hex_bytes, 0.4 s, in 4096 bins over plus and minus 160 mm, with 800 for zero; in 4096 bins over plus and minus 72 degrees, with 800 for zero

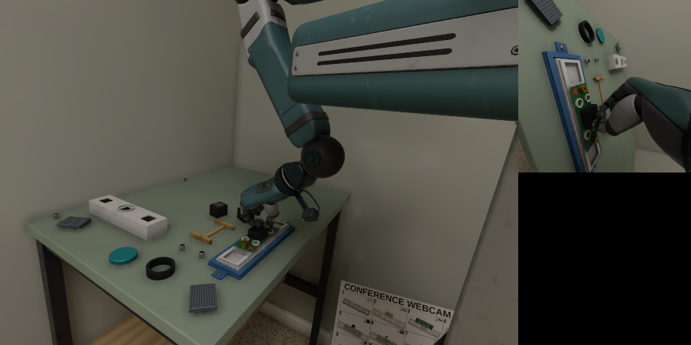R 20 273 559, 7 87 48, -99 -1 17, 10, tips 15 29 125, 15 63 125, 6 43 73. Base. Camera 1133, 2 26 96, 100 -8 0

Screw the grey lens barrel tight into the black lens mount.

7DC7F88128F6AFDC1DFFF7FA8128028037DE7F78087FD7C4800800800
